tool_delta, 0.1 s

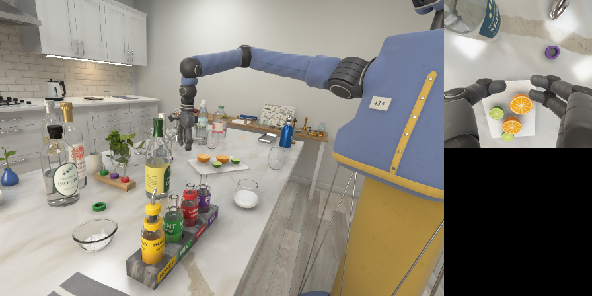R -145 327 1022, 0 100 2, -35 -2 94, 41, tips 0 -33 159, 15 31 160, -15 31 160. Base. Camera 423, 3 29 96, 100 -9 0

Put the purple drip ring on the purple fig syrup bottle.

R528543514499501500501t500500500i500500500m500500500 B500500500
